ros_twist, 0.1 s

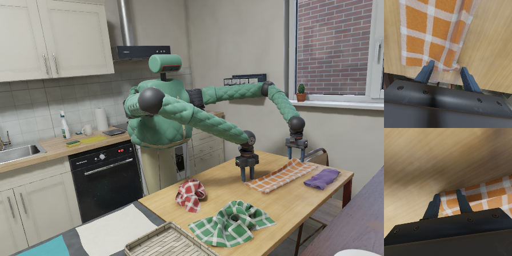R 750 13 151, 0 0 -100, 27 96 0, 39. L 809 381 161, 0 0 -100, -100 0 0, 64. Base. Camera 1498 -898 707, -77 60 -23, 63 78 -8

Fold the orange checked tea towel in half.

right_twist: {linear: {x: -0.004, y: 0.000, z: -0.017}, angular: {x: 0.00, y: 0.00, z: 0.00}}
right_gripper: {position: 0.036}
left_twist: {linear: {x: -0.007, y: -0.003, z: -0.025}, angular: {x: 0.00, y: 0.00, z: 0.00}}
left_gripper: {position: 0.064}
cmd_vel: {linear: {x: 0.000, y: 0.000}, angular: {z: 0.00}}
